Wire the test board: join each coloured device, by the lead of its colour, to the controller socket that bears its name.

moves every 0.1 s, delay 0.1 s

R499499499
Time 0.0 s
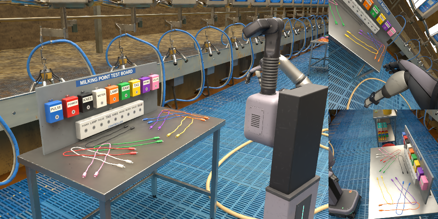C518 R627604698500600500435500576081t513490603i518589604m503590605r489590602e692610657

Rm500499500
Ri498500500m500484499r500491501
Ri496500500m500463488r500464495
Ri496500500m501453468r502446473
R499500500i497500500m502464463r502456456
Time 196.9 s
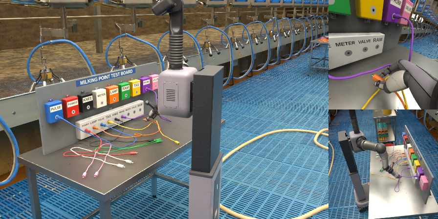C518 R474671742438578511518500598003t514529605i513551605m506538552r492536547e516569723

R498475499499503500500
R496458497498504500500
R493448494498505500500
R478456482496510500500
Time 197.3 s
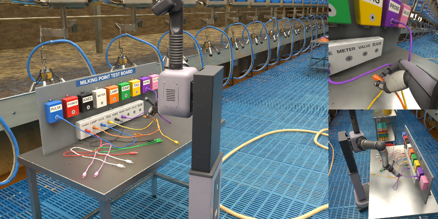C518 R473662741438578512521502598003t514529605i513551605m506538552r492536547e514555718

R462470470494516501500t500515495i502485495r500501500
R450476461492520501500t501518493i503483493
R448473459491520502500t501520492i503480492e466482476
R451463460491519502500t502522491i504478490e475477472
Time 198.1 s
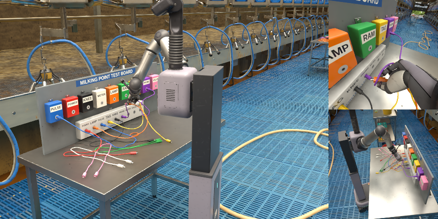C518 R443636722443578524557518580001t506531603i514550605m506538552r492536547e497539701

R472492508
R485498507499502501500
R494499503
hold
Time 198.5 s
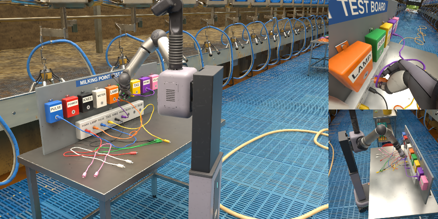C518 R433633724443578525561521576000t505531603i513550605m506538552r492536547e494540700

hold
hold
hold
R501500499
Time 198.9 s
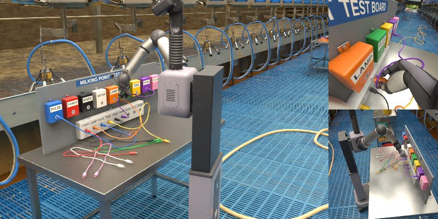C518 R433633724443578525561521576000t505531603i513550605m506538552r492536547e494540700

R501500499
hold
hold
hold
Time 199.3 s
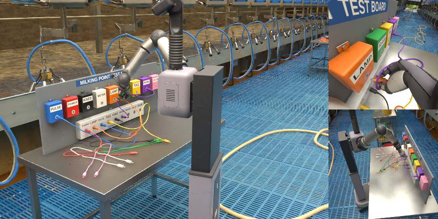C518 R433633724443578525561521576000t505531603i513550605m506538552r492536547e494541700

hold
hold
hold
hold
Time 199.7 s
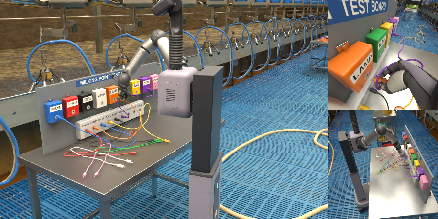C518 R433633724443578525561521576000t505531603i513550605m506538552r492536547e494541700

hold
R507500495498499497500
R515501490495498493500
R524502485492497489500
R529502482490497487500
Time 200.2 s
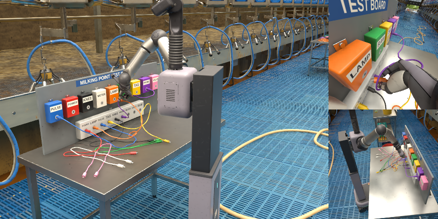C518 R438634721448583519561521576000t505531603i513550605m506538552r492536547e497539701

R532503481488496486500
R532503481488496486500
R531504481488496485500t509522491i504477489
R530504482489496486500t509520493i504479491
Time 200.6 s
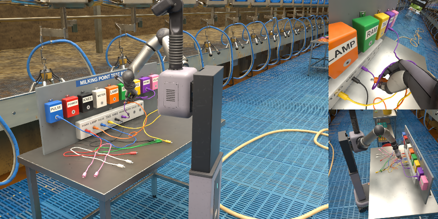C518 R448635715460592506561521576000t505531603i513550605m506538552r492536547e504538703

R525504484491497488500t508513496i502486495r500500499
R519502488493498491500t508511497i502488496
R511501493496499494500
R505500496t505513496
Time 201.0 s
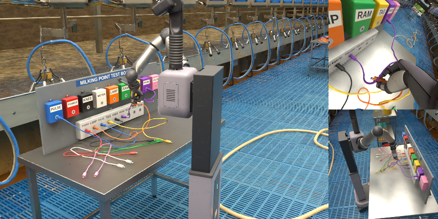C518 R458637710474596494561521576003t510529604i514551606m506538552r492536546e507538705

hold
hold
hold
hold
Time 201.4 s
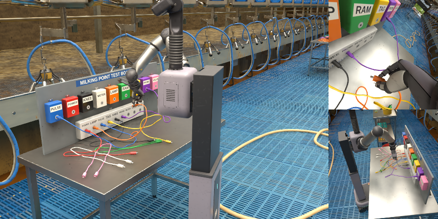C518 R458637709475597494561521576003t510529604i514551606m506538552r492536546e507538705

hold
hold
hold
hold
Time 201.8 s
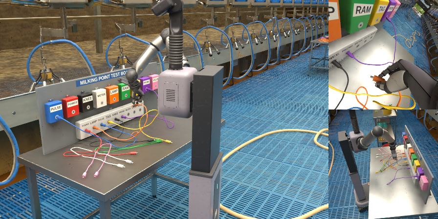C518 R458637709475597494561521576003t510529604i514551606m506538552r492536546e507538705

hold
R499490500501500502500
R496482501504501505500
R488482505509503511500
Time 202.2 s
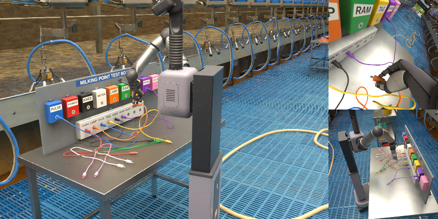C518 R458635710474596495561521576003t510529604i514551606m506538552r492536546e509537704

R477488510513505516500
R466495515517506521500
R460501519518506522500
R459504521514504518500t504514495i502486495r500500501
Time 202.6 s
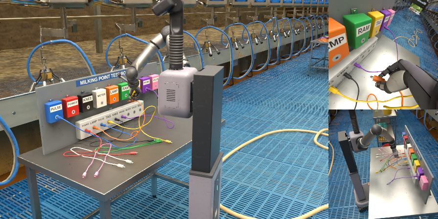C518 R449631715455588513562520576003t510529604i514551606m506538552r492536546e503536700

R462505522509503513500t504517494i502483493
R470504519505502507500t504519493i502481492
R478503514503501504500t505522492i502478491
R488501507t505520493i502481492
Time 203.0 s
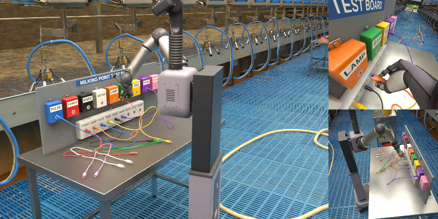C518 R434633723443579524562521576002t510530604i515550606m506538552r492536547e494540700

R495499502t505513496i501487496
hold
hold
Rt504513496i501486495
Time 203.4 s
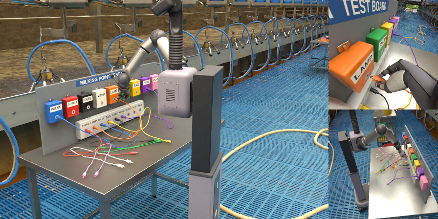C518 R433633724443578525561521576003t511529605i514551606m506538552r492536547e493540700

hold
hold
R499499499500502500500
R496500499500505500500
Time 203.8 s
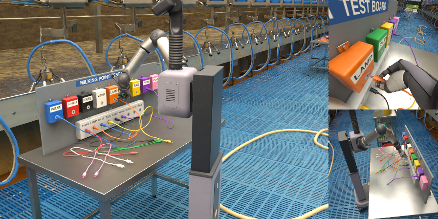C518 R433633724443578525562521576003t511529605i513551606m506538552r492536547e493540700

R494500500500505500500
R494499501
R495499502t502513495
R496499501
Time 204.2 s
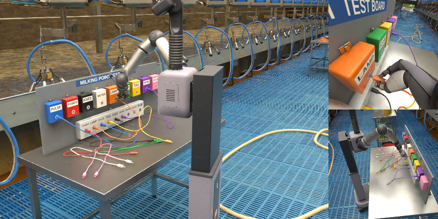C518 R431633725444578527565521573003t511529605i513551606m506538552r492536547e491541699

R496499500
R496498500
R496498500t504515495i503485494
Rt504517494i503482493
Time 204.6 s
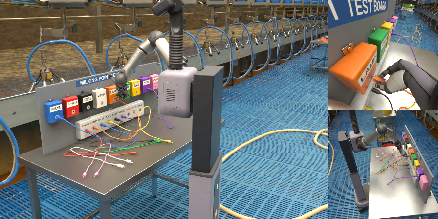C518 R430633725444578527565521573003t509529604i513551606m506538552r492536547e490542699

Rt505519493i504479491
Rt505522492i504477490
Rt505524490i505475488
Rt506526488i506473486
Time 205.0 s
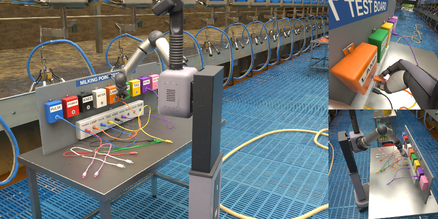C518 R430633725444578527565521573002t509530604i513551606m506538552r492536547e490542699

R496498500t507528487i506470484
R494498501
R492498501
R489498502
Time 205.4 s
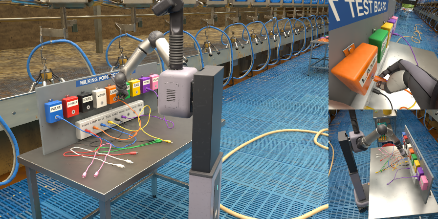C518 R430633726444578527566521573001t508531604i513551606m506538552r492536547e490542699

R489498502
R488498502
hold
hold
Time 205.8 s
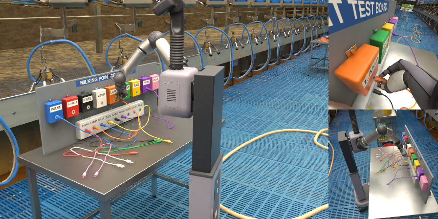C518 R429632726445579528566521572000t506532603i513552606m506538552r492536547e489542699

R493499500
R496500499
R497500498
R497500498
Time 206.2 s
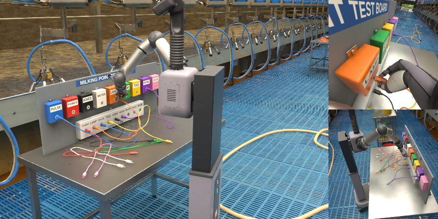C518 R429632726445578528566521573000t507532603i513552606m506538552r492536547e490542699

hold
hold
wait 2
R495498499t510526487
R492498499
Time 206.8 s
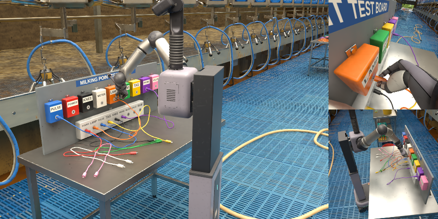C518 R429633726445579528566521573001t508532604i513552606m506538552r492536547e490542699

R490497500
R489498501
R489498502
R489499502
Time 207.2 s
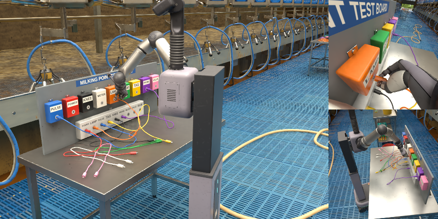C518 R429632726445579528566521572000t507533603i513553606m506538552r492536547e489542699

R490499501
R493500500t509526487
R496500499
R496500499
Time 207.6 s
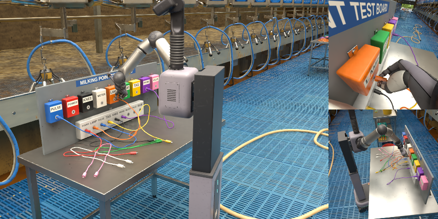C518 R429632726445579528566521572000t507533603i513553606m506538552r492536547e490542699

hold
hold
hold
R497500498t507523490i505473488
R498500497t503510497i502488497
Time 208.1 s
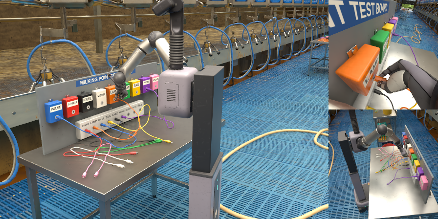C518 R429632726444578528566521573000t507533603i513553606m506538552r492536547e490542699

R499500496t500499500i500501500
R500499496t500498500i500502500
R505500495500497500500t500497499i500502499
R511501494500494500500t500496499i500502499
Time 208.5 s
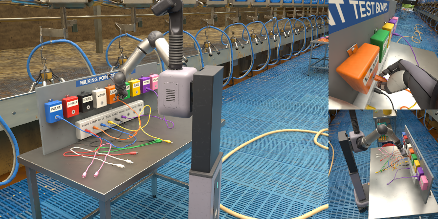C518 R429633725444578527565521573004t507530603i513556606m506538552r492536547e490541699

R515501494500492500500t502494500m500499504r500499503
R515501495500492500500t504495501m500498506r500499504
R510501496i500498500m500499507r500499504
R505501497500497499500t503498501m500500505r500499504
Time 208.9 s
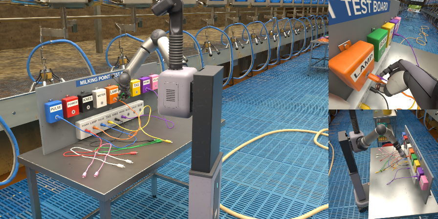C518 R434633723442578522558521579009t510525604i513557606m506536558r492535551e495540700

Rm500500504r500499504
Rm500500502r500499504
R500499499m500500502
hold
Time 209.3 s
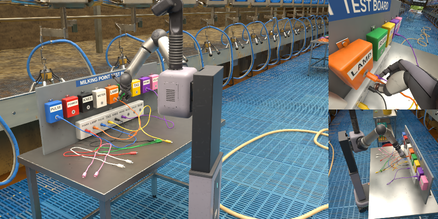C518 R434633723442579521557521579010t512524604i513555606m506536562r492534556e495540700

hold
hold
R499498499
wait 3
R500500498t501503500i500495500
R500501498t501504500i500494500
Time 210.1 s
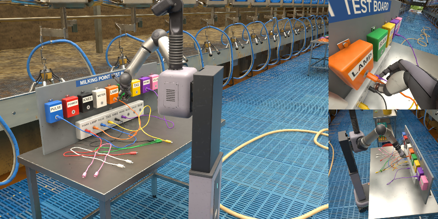C518 R434633723442579521557521579009t512524604i513555606m506536562r492534556e495540700

Ri501494500
Rt500504501i501494500
Rt500503500i501494500
Rt500504500i500499499
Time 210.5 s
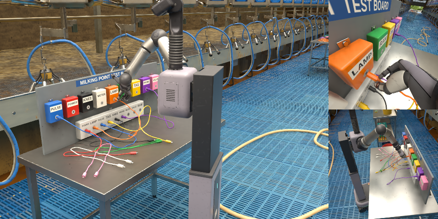C518 R434634723442579521557521579002t513528605i513549606m506536562r492534556e495540700

Rt500504500i500500499
Rt501505499i501493498m500500499r500500499
Rm500500498r500500498
Ri501492498m500500497
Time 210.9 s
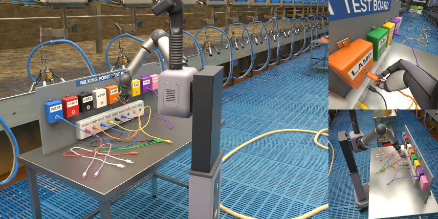C518 R434634723442579521557521579000t513531605i513548606m506536562r492534555e495540700

Rt500504498i501493498r500500498
Ri501493498m500500498r500500498
Rm500500498r500500498
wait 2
R498499499t501509498i502490497r500501499
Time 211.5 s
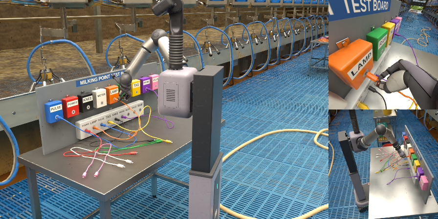C518 R434633723442579521557521579000t513530604i514546606m506536558r492534552e495540700

R498498500t502514495i503485494m500501498r500501498
R497497501t502519493i504480491m500500498
R496497502t502520492i503478490m500500497r500500498
R492498502r500500498
R491498501t502516494i503483492
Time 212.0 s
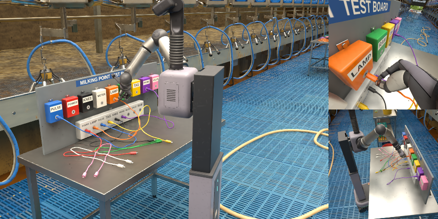C518 R434633723442579521557521579000t512532604i514545606m506537555r492535549e495540700

R488498502t501510497i502488496m500501499r500501499
R487498503t501507498i501491497m500501501r500500501
R486498504
R486499504t502508498i502490497m500500503r500499502
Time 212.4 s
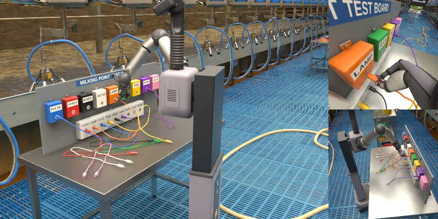C518 R434632723443579521558521579000t512531604i514544606m506538555r492535549e494540700

Rr500499502
R488501504m500499502
R493503504i502490497
R499504503
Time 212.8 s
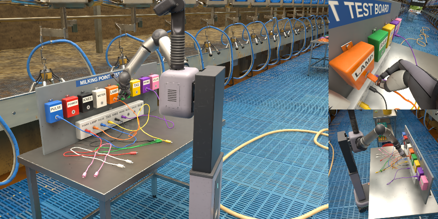C518 R434632723443579521558520579000t512532605i514544606m506537558r492534551e494540700

R499504502
R498503502
hold
hold
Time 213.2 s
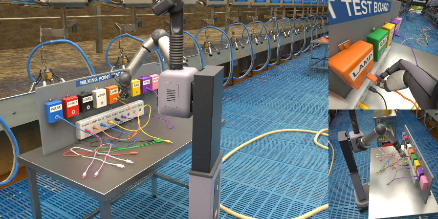C518 R434632723442579521557521579000t513531605i514543606m506537558r492534551e495540700

hold
R498501499r500500501
R500501498t500506498i500494498m500500501
Rt500500499i500502499m500500503r500500503
R499502499t500494500i499510500m500500504r500500504
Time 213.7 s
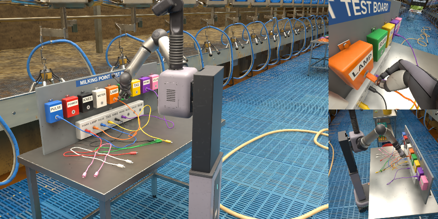C518 R434633723442579521557521579000t513530605i514543606m506536559r492534553e495539700

R498501499t499492500i498513500
Rt499492500i498513498
R499500499t500496500
Rt500499500i500502500
